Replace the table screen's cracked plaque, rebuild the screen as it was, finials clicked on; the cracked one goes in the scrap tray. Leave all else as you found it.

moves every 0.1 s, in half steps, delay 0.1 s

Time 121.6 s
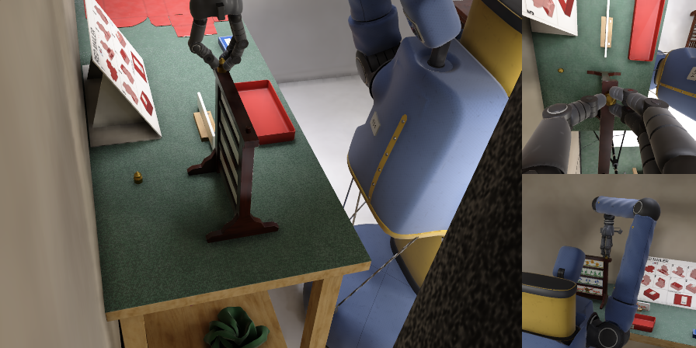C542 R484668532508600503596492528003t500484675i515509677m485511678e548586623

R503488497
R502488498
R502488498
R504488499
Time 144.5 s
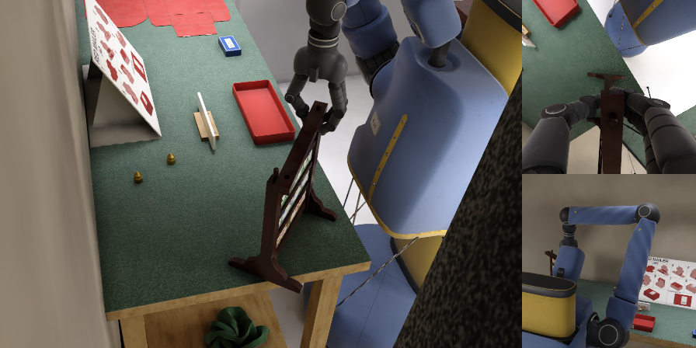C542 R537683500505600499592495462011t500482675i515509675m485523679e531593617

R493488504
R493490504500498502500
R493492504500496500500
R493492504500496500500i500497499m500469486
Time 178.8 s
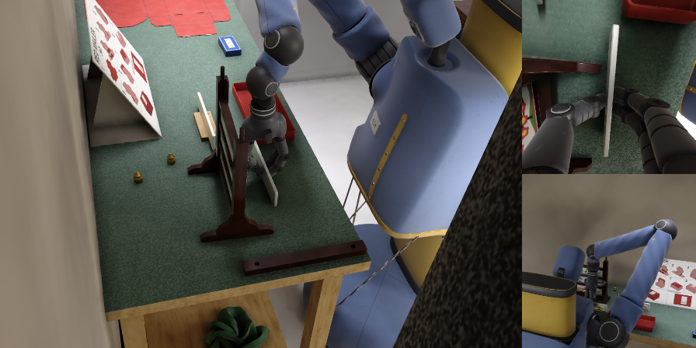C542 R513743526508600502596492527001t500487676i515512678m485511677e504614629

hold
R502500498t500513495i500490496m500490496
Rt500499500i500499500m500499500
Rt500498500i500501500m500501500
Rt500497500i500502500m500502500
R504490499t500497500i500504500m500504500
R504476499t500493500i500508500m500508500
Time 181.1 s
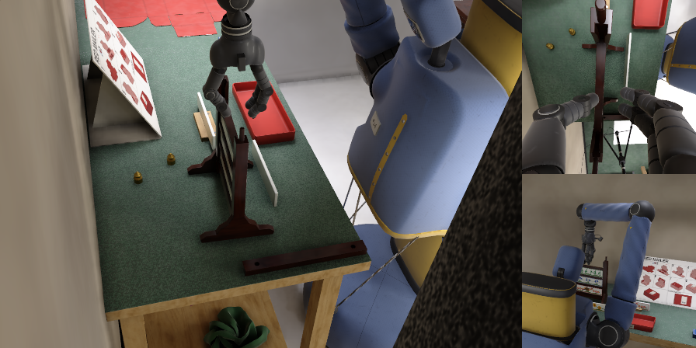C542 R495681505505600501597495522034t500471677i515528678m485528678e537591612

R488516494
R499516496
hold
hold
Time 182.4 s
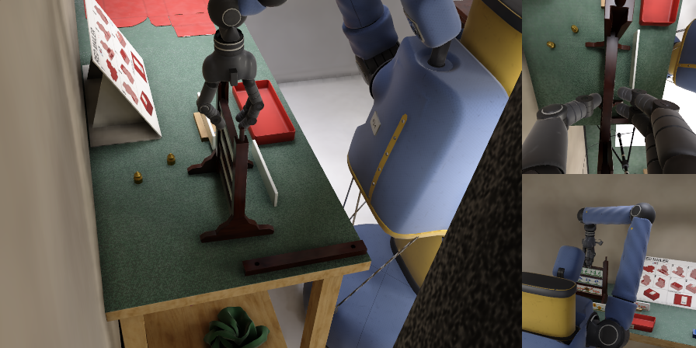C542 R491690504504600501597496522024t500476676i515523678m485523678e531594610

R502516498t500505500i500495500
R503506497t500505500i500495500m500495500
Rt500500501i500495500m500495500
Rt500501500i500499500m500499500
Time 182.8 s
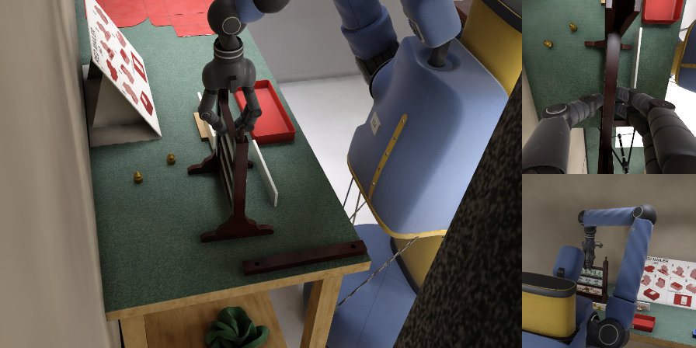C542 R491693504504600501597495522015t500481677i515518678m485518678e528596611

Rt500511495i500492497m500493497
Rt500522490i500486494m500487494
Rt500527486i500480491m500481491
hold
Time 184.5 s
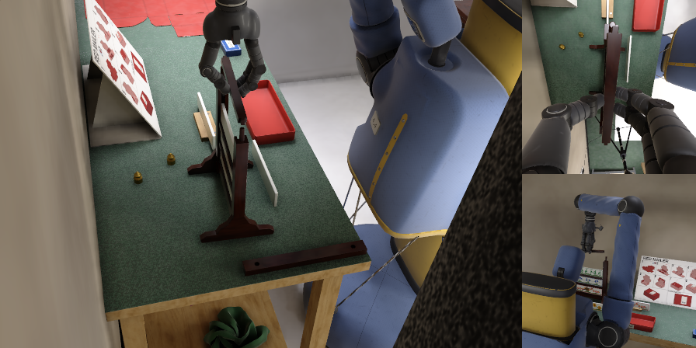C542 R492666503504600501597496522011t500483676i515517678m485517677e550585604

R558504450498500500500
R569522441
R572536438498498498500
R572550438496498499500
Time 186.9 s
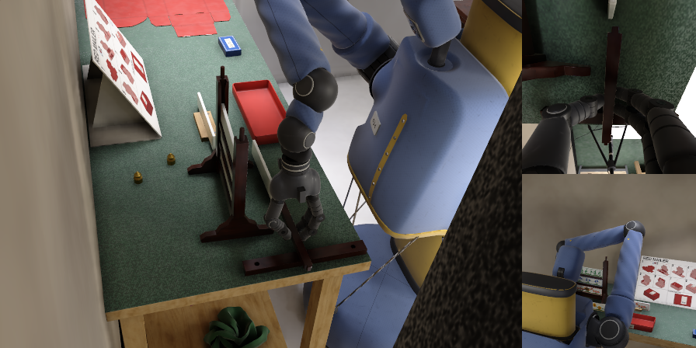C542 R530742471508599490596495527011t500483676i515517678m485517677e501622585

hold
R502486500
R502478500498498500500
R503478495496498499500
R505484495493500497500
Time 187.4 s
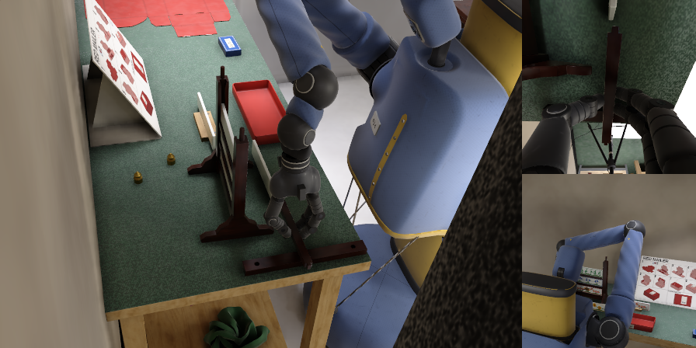C542 R530740471507599490596496528011t500483676i515517678m485517677e502621586

R502496500489502496500
R499508506489500496500
R498514509491500498500
R499512506494500499500
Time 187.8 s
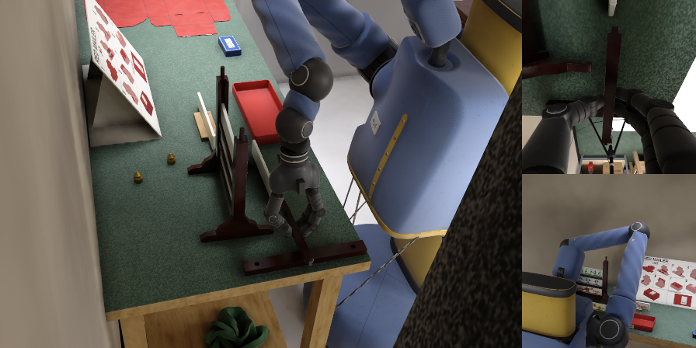C542 R530738471509598484596495528011t500483676i515517678m485517677e498624591

hold
hold
hold
R502500500
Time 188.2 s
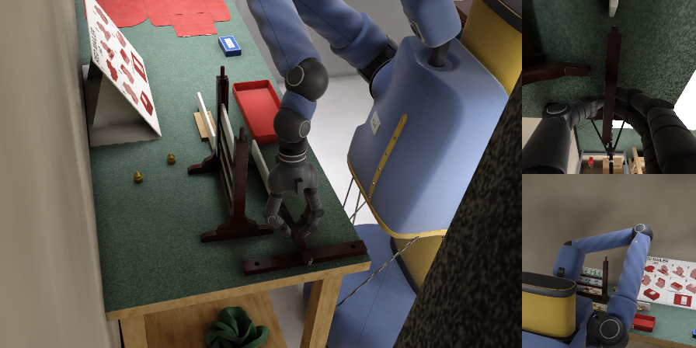C542 R530741472510597480596496528011t500483676i515517678m485517677e495626594

R502504500
R502506500500500498500
R502508500e496506501
R500508500
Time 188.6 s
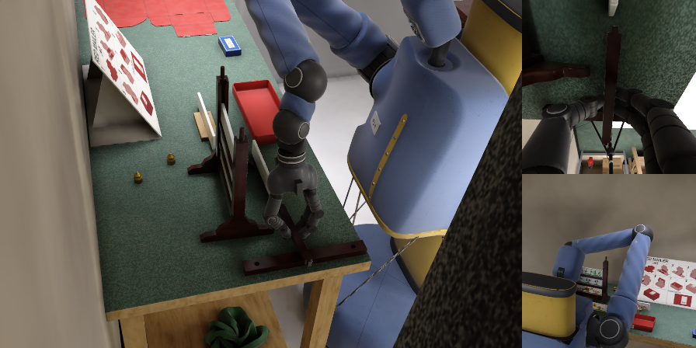C542 R530742472511597480596495528011t500483676i515517678m485517677e495627594

R502508500
R502508500
R502506500
R504504499
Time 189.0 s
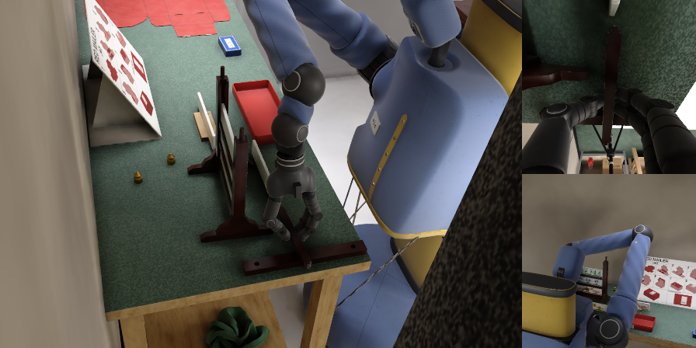C542 R530744473511597480596495528011t500483676i515517678m485517677e494628594

R503504497
R502502498
R502502500
R502504500
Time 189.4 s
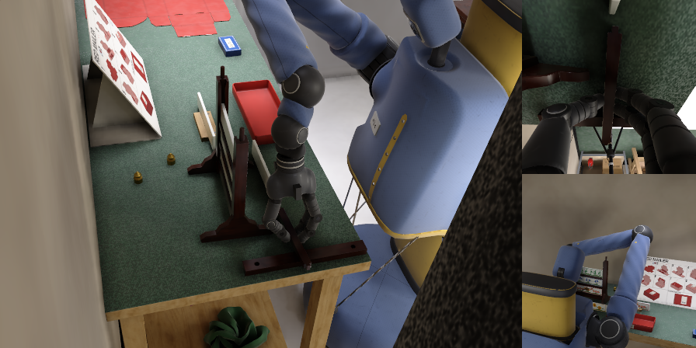C542 R530745472511597480596495528011t500483676i515517678m485517677e494628593

R502498500
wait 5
Rt500520492i500483493m500484494
R504496499t500508497i500493498m500494498
R504494499t500499500i500501500m500501500
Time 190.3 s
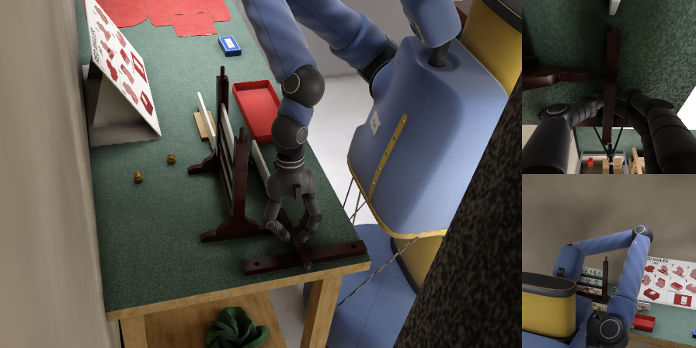C542 R530745473511597480596495528011t500483676i515517678m485517677e494628593

R502492498t500498500i500502500m500502500
R502486498t500497500i500503500m500503500
R502476500t500497500i500504500m500504500
R500462502t500492500i500508500m500508500
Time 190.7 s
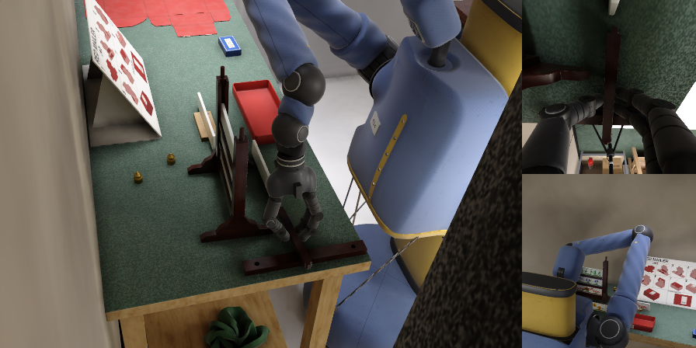C542 R530744472511597480596495528017t500480676i515519678m485519678e494628594

R499450506502502502500
R498434517504502501500
R494420528504500501500e531458538
R486414538506502501500t500499500i500501500e539452544
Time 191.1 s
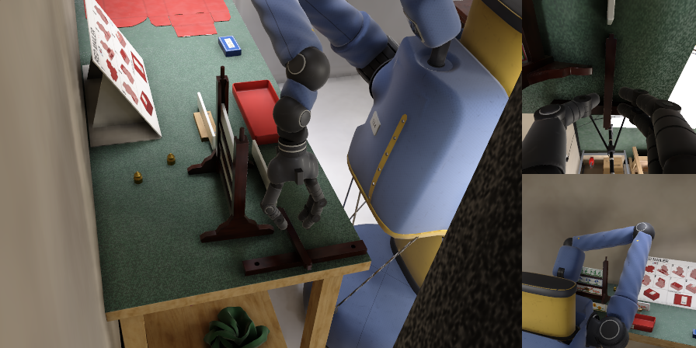C542 R529733474510598481596495528032t500472676i515526678m485526678e498622598

R479410544511502502500
R473410545511502502500
R469412544511502502500
R459416546513502501500
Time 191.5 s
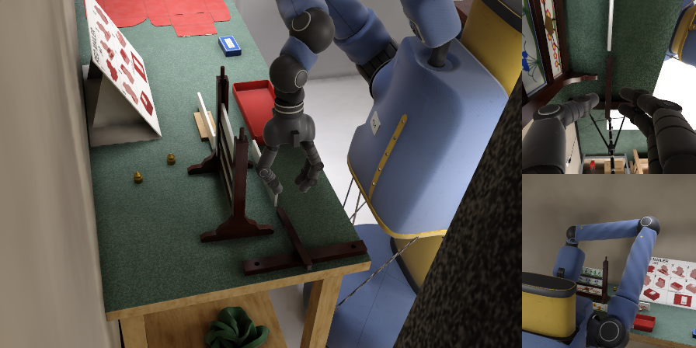C542 R525713484509599486596495526033t500471676i515527678m485527678e507612608

R453420546513502501500e558450522
R446424543511502502500
R438428541511502504500
R428442537511502504500
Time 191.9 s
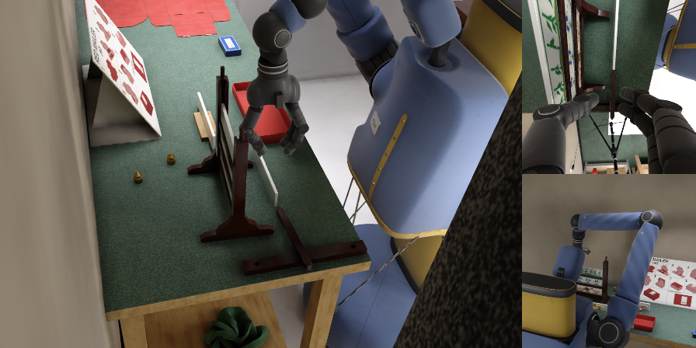C542 R514696495509599493597493524033t500471676i515527678m485527678e518602615

R427456529511502502500
R431472520509502502500
R440488514
R457502508505500503500e512494479
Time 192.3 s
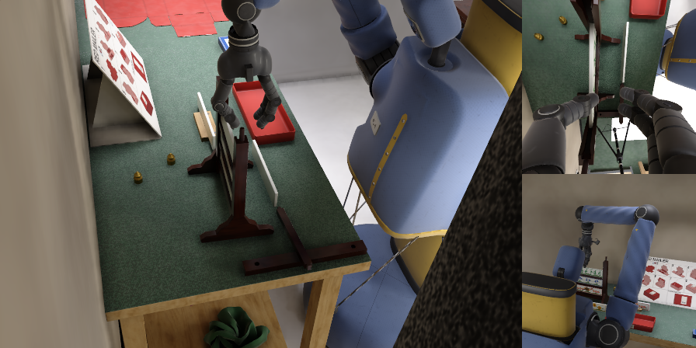C542 R498685502508600499597492523033t500471676i515527678m485527678e527596613

R474512504e504498483
R491516498
R498514498
hold
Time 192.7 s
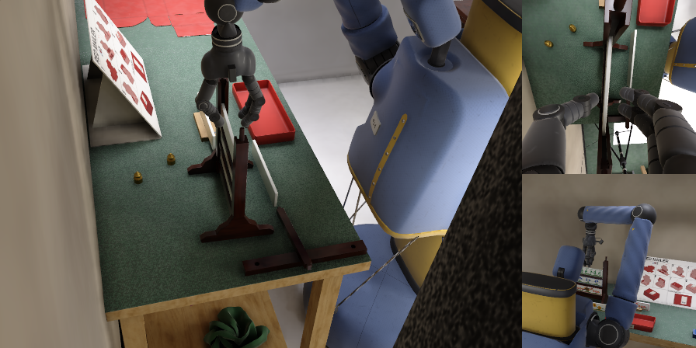C542 R491688504507600501597493522033t500471676i515527678m485527678e528595610

hold
R503500497
R503500497
hold
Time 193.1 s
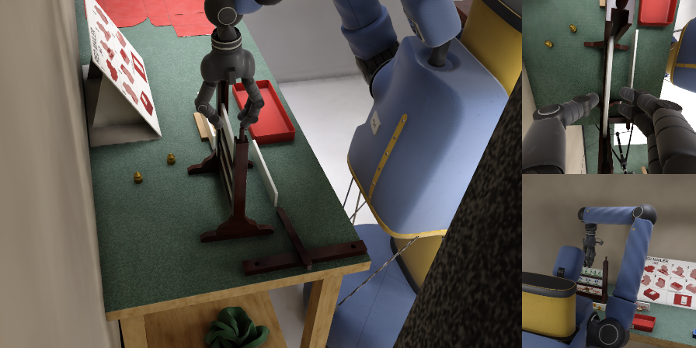C542 R491689504507600501597493522033t500471676i515527678m485527678e527596611

hold
R502508500t500505500i500495500m500495500
R502520500
R502534500500502500500i500495500
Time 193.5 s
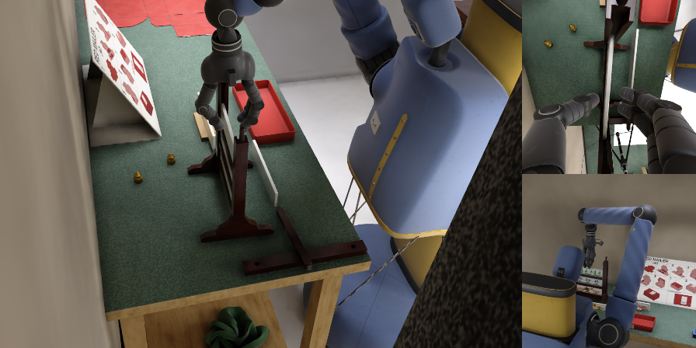C542 R491690504507600501597493522029t500473676i515525678m485525678e527596611

R502540500t500505500i500495500m500495500
R502532500t500505500i500495500m500495500
R502520498i500495500m500495500
Rt500505500i500495500m500495500
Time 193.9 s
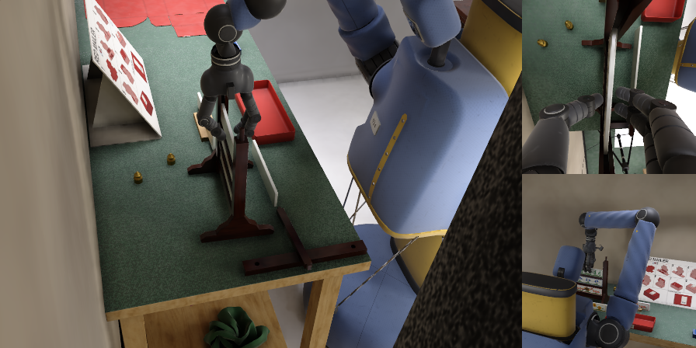C542 R491698504507600501597493521017t500479676i515519678m485520678e521600612

R504500499t500505500i500495500m500495500
Ri500495500m500495500
Rt500505500i500495500m500495500
Rt500505500i500495500m500495500
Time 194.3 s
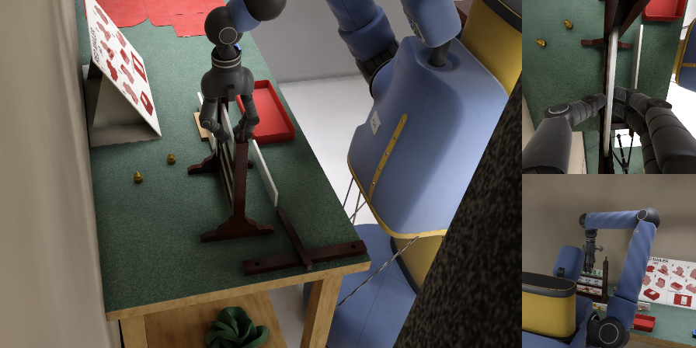C542 R491699504507600501597493521007t500484677i515514678m485514678e520600612

Rt500499500i500499500m500498500
Rt500509496i500492497m500493497
Rt500519490i500485493m500486493
Rt500527486i500480490m500480490
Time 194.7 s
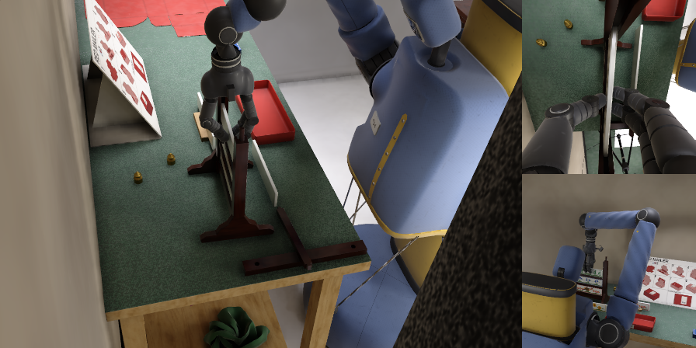C542 R491699504507600501597493521004t500486676i515512678m485512678e520600612

Rm500481491
R502494498i500480491
R502486498m500481491
R504474499
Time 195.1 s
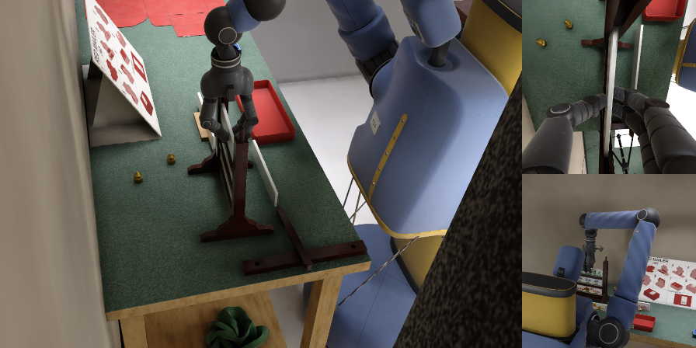C542 R491698504507600501597493521002t500487676i515511678m485511677e520600612

R504450499
R503428497e550470486
R503410497
R503398497
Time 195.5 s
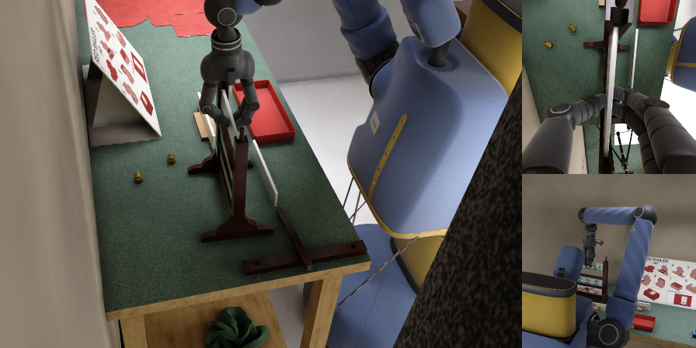C542 R491689504507600501597493521002t500487676i515511678m485511677e527596611

R502398498
R503404497
R503420497
R504436499
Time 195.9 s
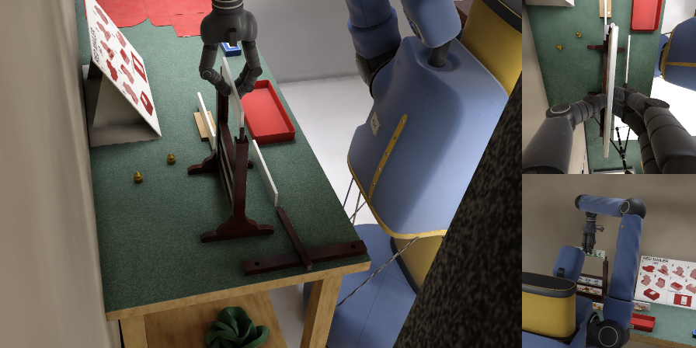C542 R491665504507600501597493522002t500487676i515511678m485511677e544588604

R511458502
R520476506
R534502513
R545526518500498500500
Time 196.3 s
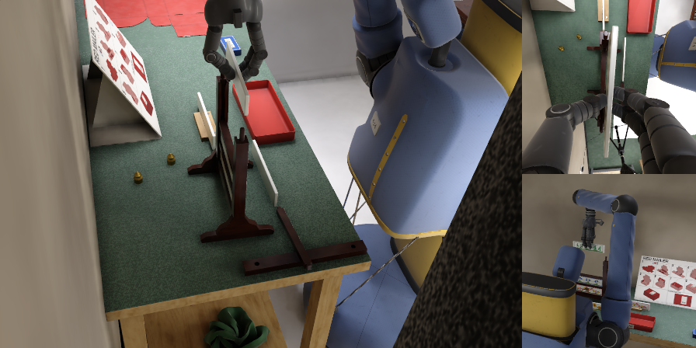C542 R493658504507600501597493522002t500487676i515511678m485511677e555584599

R555552526
R558568530e431522584
R557578532502498500500
R556584530
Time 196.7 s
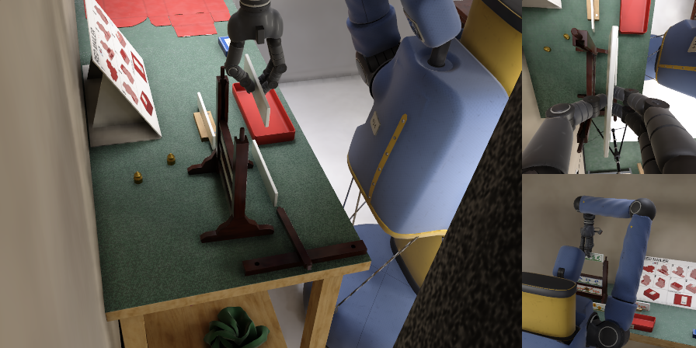C542 R504669510506600501597494522002t500487676i515511678m485511677e544587616

R552586529500498498500
R546588530
R544590531500498498500e435544546
R542590529e443542538
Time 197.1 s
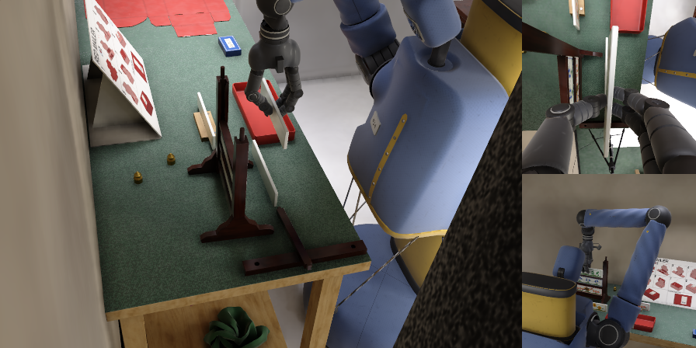C542 R516691518506600502597493524002t500487676i515511678m485511677e528595629

R540592530500498500500e444542531
R533594529e444542523
R531594528500498498500e445544519
R529592528500498498500e447542512
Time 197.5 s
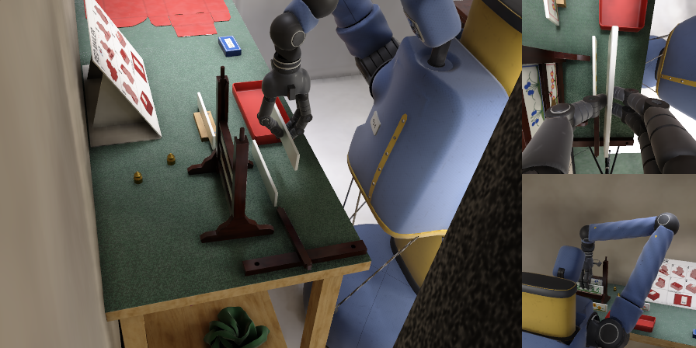C542 R524713525506600502597494525002t500487676i515511678m485511677e516604635

R524586525e454540506
R521576520e460536503
R513564513500498500500e467530497
R508548508e474524496
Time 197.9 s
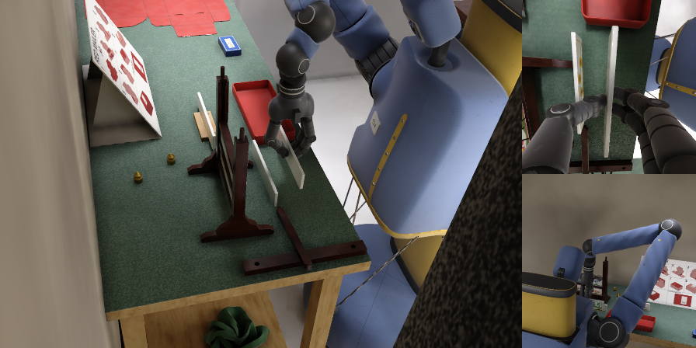C542 R529732530507600502596493526002t500487676i515511678m485511677e507612635

R505532503e481518498
R504518501e487512499
R502506500e492506502
Re497502503
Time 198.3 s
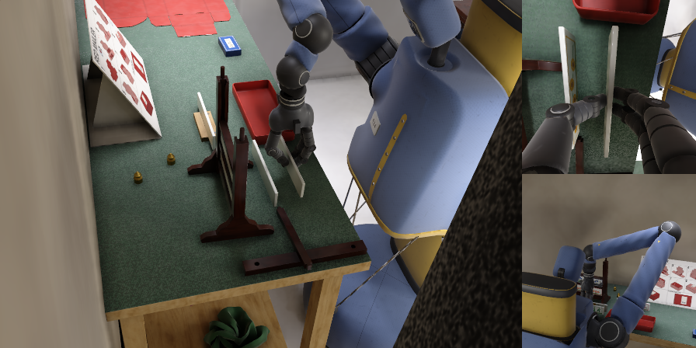C542 R530739531507600502596493527002t500487676i515511678m485511677e503616634

hold
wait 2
R502500498
R502504498500500498500
R502504498
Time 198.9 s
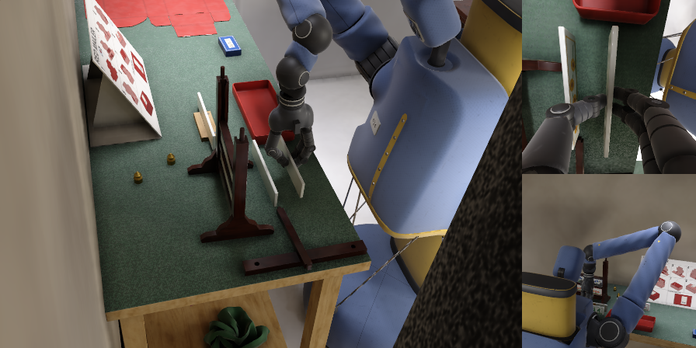C542 R530739531507600502596493527002t500487676i515511678m485511677e502616633

R500504498
R501506496
R502506498502500500500
R502506498
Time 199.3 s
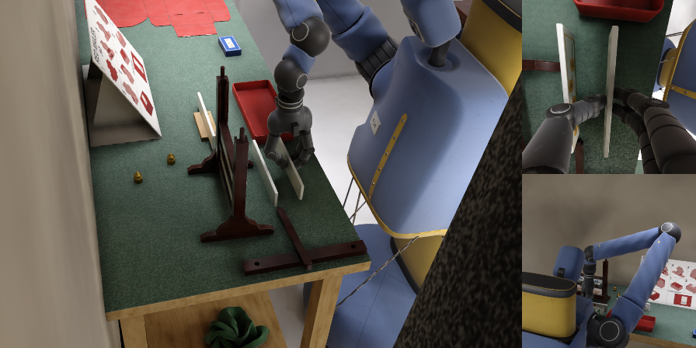C542 R529740531508600501596492527002t500487676i515511678m485511677e501618633

R502504498
R502504500
R502502500
R502502500
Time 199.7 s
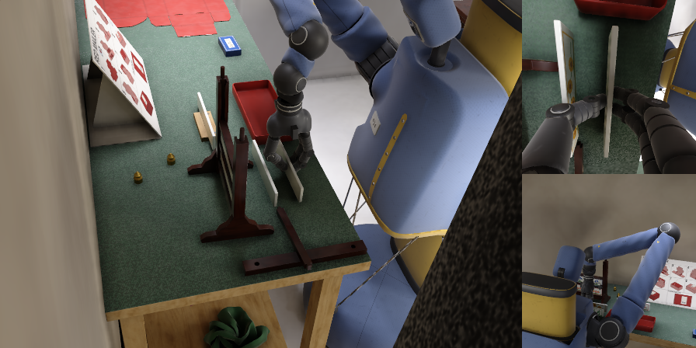C542 R529742530508600502596492527002t500487676i515511678m485511677e500618632

R504502499
R502496500
hold
R502498498
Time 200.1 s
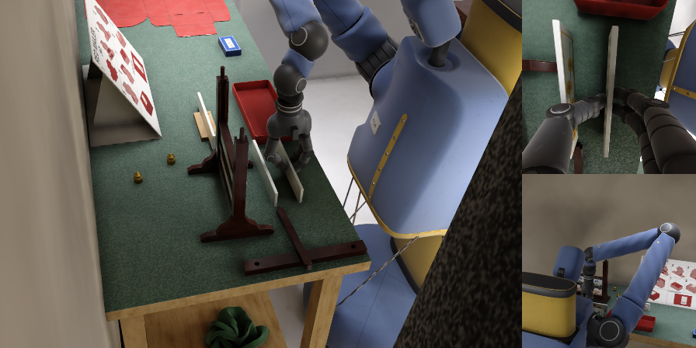C542 R529743530508600502596492527002t500487676i515511678m485511677e500619632

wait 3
R504498499t500522489i500481491m500483492
R504500499t500510496i500491497m500492497
Rt500499500i500501500m500501500
Rt500498500i500502500m500502500
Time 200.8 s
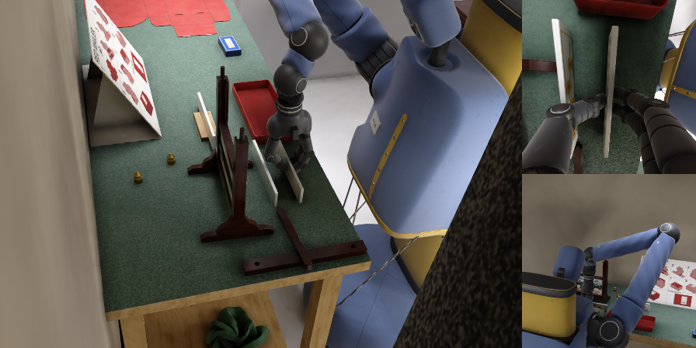C542 R529743530508600502596492527002t500487676i515512678m485512678e499619631

R502492500t500497500i500503500m500503500
R502478500t500497500i500504500m500503500
R502456500t500490500i500510500m500509500
R500438498t500488500i500513500m500513500
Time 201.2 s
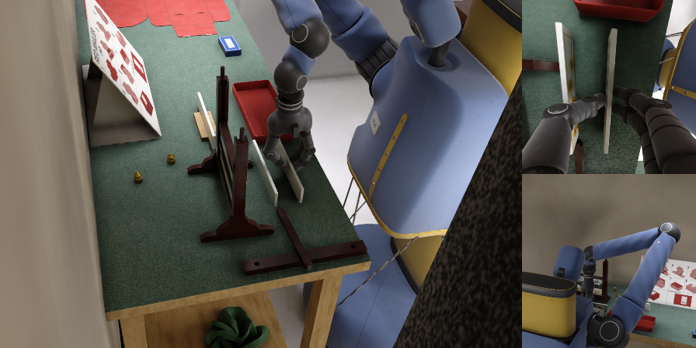C542 R529740530508600502596492527010t500483676i515515678m485515678e500618632

R492424492e534470523
R482416484500502500500e540464515
R469414472500502502500e537466502
R459416464500502502500e536468488
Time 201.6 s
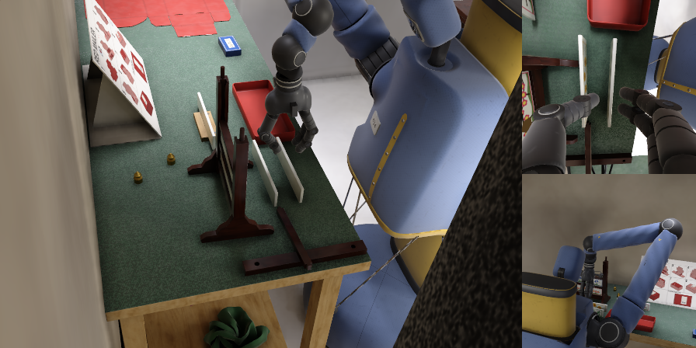C542 R527725529508600502596492526032t500472676i515527678m485527678e508611637

R449422458500502502500e533470476
R442428454501504504500e531470466
R437438451t500499500e529474456
R433444448499502504500e526478451
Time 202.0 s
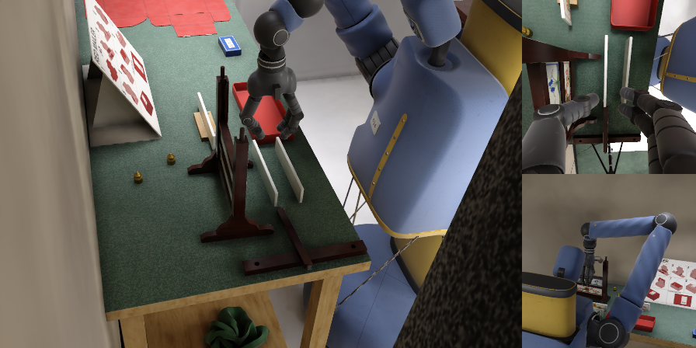C542 R514706519507600501597493524033t500472676i515527678m485527678e515604632

R431454448499502504500e520482446
R435466451e514488444
R443482456501502504500e507496449
R453494464e500502457
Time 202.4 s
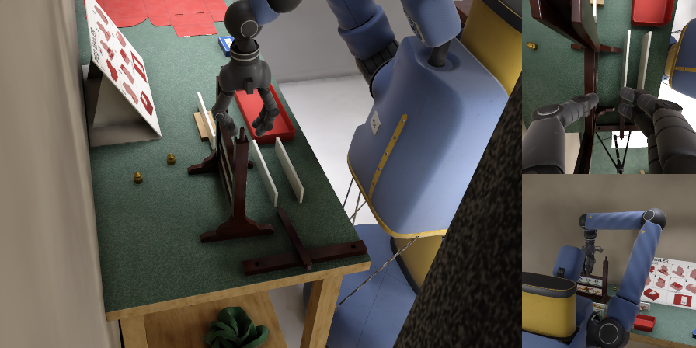C542 R500698510506600501597494523034t500471676i515527678m485527678e520600620

R467506475e493506471
R480514484498502502500e489510486
R492516492e487510495
R500514498e488508501
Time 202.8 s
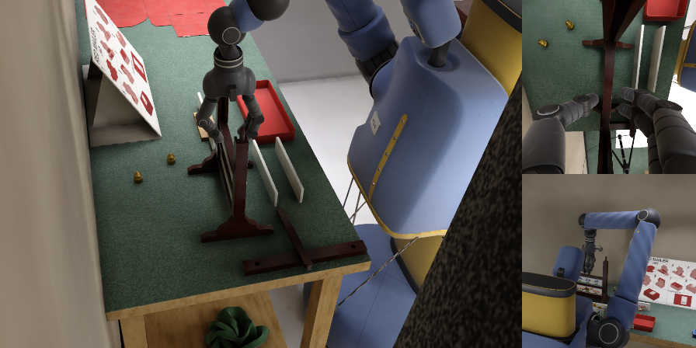C542 R491699504505600501598495521034t500471676i515527678m485527678e520601613

Re490506502
hold
hold
R504508499t500504500i500495500m500496500
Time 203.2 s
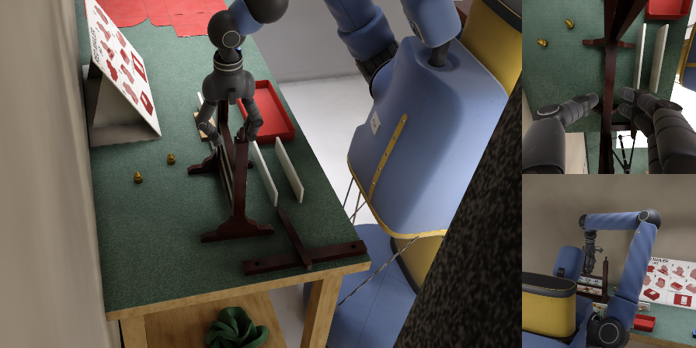C542 R491701504504600501598496521034t500471676i515527678m485527678e518602613

R504518499
R504526499t500504500i500495500m500496500
R504530499t500504500i500494499m500496500
R504526499t500504501i500495500m500496501
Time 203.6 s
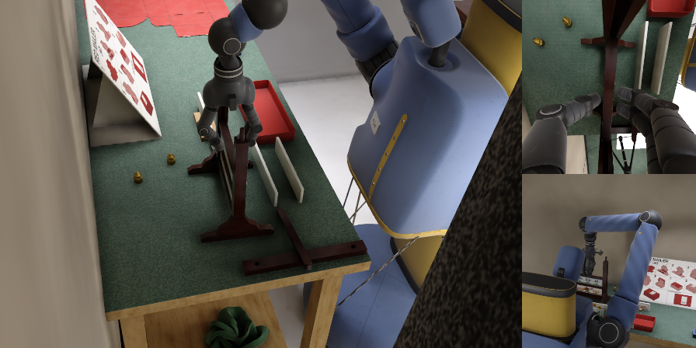C542 R491705504504600501598496521026t500475676i515523678m485524678e516604613

R502516500t500504500i500495500m500496500
Rt500504500i500496500m500495500
Rt500505500i500495500m500494500
Rt500505500i500498500
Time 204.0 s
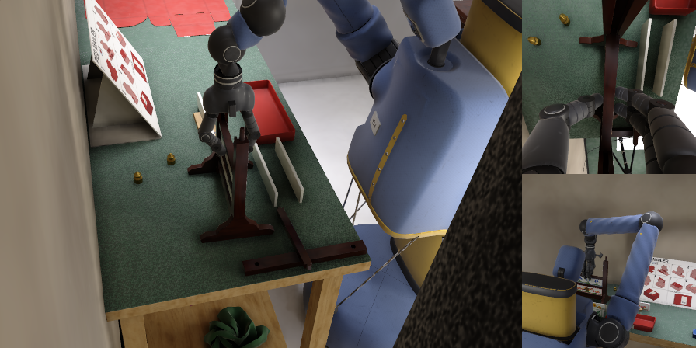C542 R491709504504600501598496521017t500479677i515518678m485519678e513606613

Rt500499500i500500499m500499500
Rt500510496i500492497m500493497
Rt500520491i500484494m500485494
Rt500527486i500479491m500480491
Rt500526487
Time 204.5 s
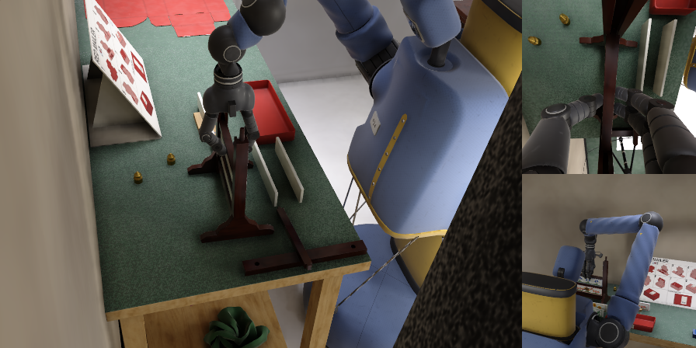C542 R491709504504600501598496521013t500481676i515516678m485517678e513606613

Ri500479491m500480491
R504488499
R504472499
R503450497
